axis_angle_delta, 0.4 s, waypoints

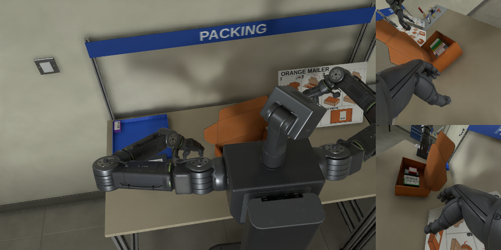R 483 -299 196, -20 7 -98, 33 94 0, 70, tips 12 -2 105, 18 80 105, 3 81 106, -10 81 103, -23 80 90. L 348 218 110, 1 0 -100, -27 96 -1, 55, tips 13 -6 105, 18 -73 106, 3 -73 105, -10 -74 102, -23 -76 91. Base. Camera -503 255 1327, 65 -2 -76, -9 -99 -5

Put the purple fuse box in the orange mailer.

right position: 0.2 0.0 -0.1; rotation: 0.13 0.99 0.03 0.1; gripper: 7.0; thumb: 0.0 0.0 0.0; index: 0.0 0.0 0.0; middle: 0.0 0.0 0.0; ring: 0.0 0.0 0.0; little: -0.1 0.1 -0.1
left position: 10.1 9.3 -0.8; rotation: -0.01 -0.02 1.00 17.3; gripper: 6.4; thumb: 0.0 0.5 0.0; index: 0.0 -0.3 0.0; middle: 0.0 -0.3 0.0; ring: 0.0 -0.4 0.0; little: 0.0 -0.3 -0.1
